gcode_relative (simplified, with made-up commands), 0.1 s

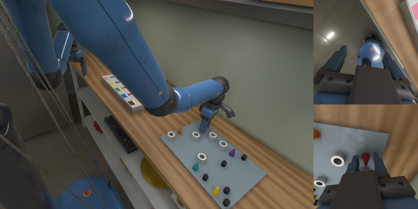R 600 -207 30, 0 0 -100, 97 25 0, 39. L 227 449 116, 3 4 -100, 66 -75 -1, 94. Base. Camera 14 -504 555, 55 61 -57, 79 -61 10

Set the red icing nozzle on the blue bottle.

T1 G91 G1 X0.1 Y0.0 Z-1.9
